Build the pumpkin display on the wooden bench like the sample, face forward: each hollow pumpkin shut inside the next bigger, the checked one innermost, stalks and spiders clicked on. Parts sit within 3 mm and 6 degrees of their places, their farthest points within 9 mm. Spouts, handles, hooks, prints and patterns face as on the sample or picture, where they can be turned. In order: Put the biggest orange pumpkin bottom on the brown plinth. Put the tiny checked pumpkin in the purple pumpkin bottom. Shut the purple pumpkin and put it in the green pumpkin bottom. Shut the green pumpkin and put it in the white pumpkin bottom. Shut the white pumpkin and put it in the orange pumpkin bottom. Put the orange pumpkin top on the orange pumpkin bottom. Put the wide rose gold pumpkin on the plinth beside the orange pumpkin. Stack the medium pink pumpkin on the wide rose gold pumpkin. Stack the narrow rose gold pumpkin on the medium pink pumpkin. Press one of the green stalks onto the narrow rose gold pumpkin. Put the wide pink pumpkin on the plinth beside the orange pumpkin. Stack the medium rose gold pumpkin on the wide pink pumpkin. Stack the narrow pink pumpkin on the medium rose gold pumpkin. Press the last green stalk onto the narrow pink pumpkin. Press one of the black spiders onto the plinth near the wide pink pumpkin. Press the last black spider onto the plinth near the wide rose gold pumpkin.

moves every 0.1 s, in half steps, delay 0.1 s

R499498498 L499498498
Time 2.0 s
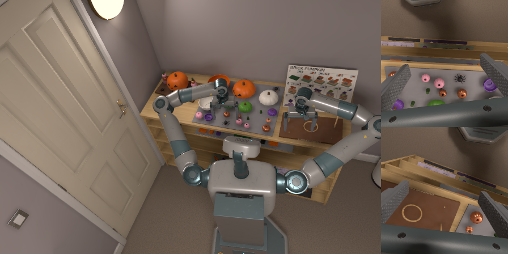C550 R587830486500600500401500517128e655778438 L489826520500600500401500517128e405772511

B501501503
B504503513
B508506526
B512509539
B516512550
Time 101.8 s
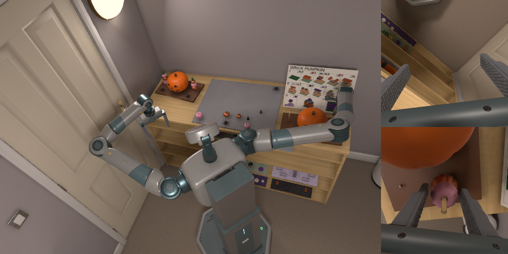C550 R659881528500600500559500580058e622796454 L383826512500600500413500451128e323773453

hold
R499472498
R496446498
R484414502
R466400507
R449396515e491458491
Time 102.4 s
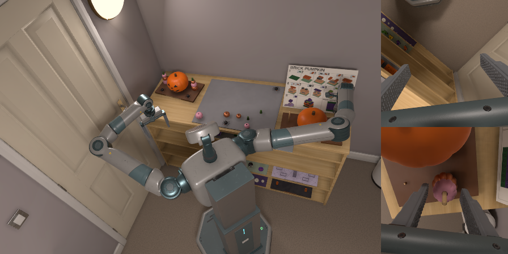C550 R658872529500600500560500580058e622793453 L383826512500600500413500451128e323773453

R434404521
R416416527
R401428530501502502500
R387442535
R379458538500502500493e496478518
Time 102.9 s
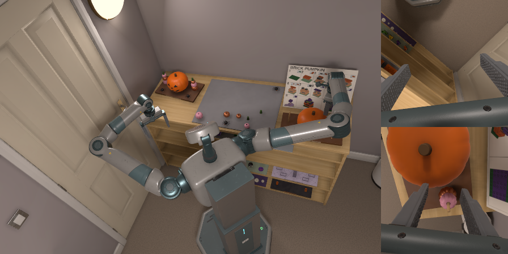C550 R642854534500600500560500580058e620784452 L383826512500600500413500451128e323773453

R373480540e500490530
R372498541
R372514541500502503500
R372524541
R373530540
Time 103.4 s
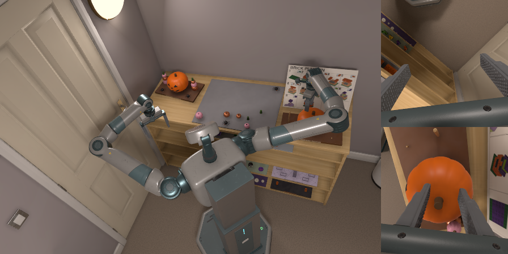C550 R615851543501600499561500579051e619780457 L383826512500600500413500451128e323773453

R373532540
R375534539e503520572
R373534540501502502500e501526580
R376536540e499534590
R375536539
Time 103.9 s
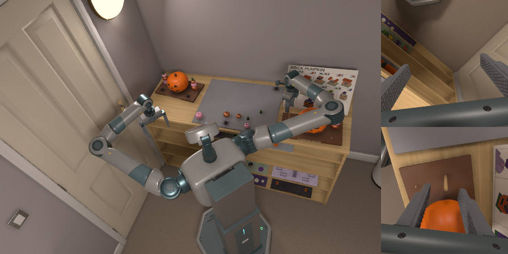C550 R588859552501600499562500579051e619783472 L383826512500600500413500451128e323772453

R376536540
R373534540501502502500
R373534540
R375534539
R375536539
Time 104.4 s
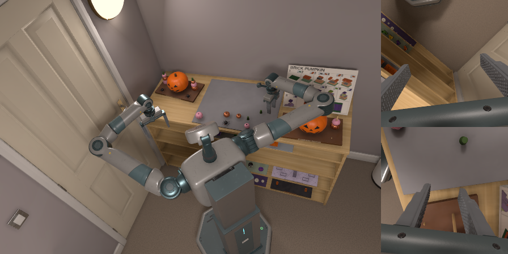C550 R561867561500600499563500578051e616791494 L382826512500600500413500451128e323772453

R376534540
R375534539
R376534540501502502500
R373536540
R376534540
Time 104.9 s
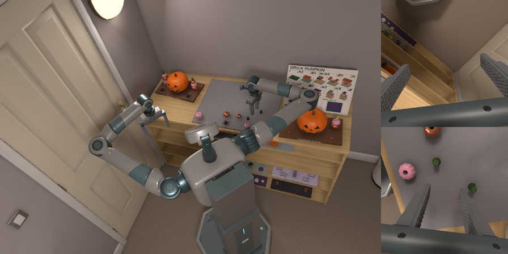C550 R538874569500600500563500578051e606808519 L383826512500600500413500451128e323772453

R384532537
R397528532502502499500e415564584
R419522524e430546563
R440514516e448528545
R466506507
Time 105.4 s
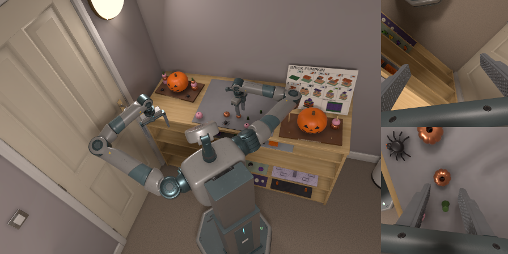C550 R513882577500600500564500577051e589823538 L382826512500600500413500451128e323772452

hold
hold
hold
hold
R500516497
R500532497
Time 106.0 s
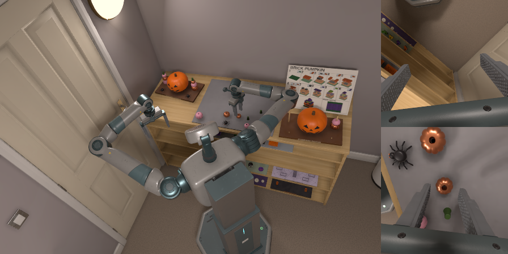C550 R510882578500600500564500577051e586825541 L383826512500600500413500451128e323772452

R500546497
R500546497
R500540497
R499532498
R498518497
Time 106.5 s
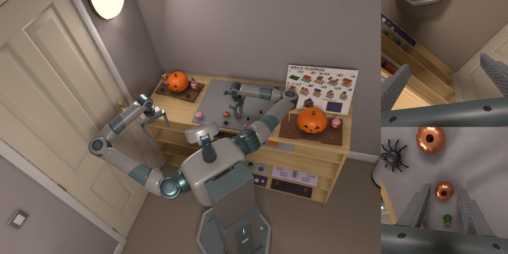C550 R510891578500600500564500577051e586827540 L383826512500600500413500451128e323772452

hold
hold
R500498497
R500498497500498500460
R500498497500498500460
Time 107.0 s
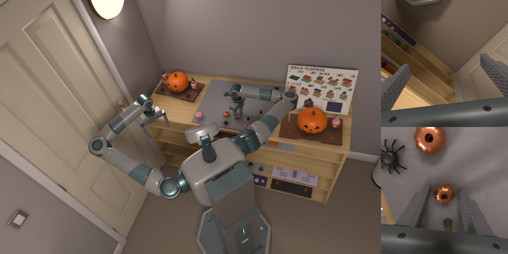C550 R510893578500600500564500577051e586828540 L383826512500600500413500451128e323772452

R499498498500500500460
R499498498500500500490
R499498498500500500490
R500498497500500500490
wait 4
R500476497
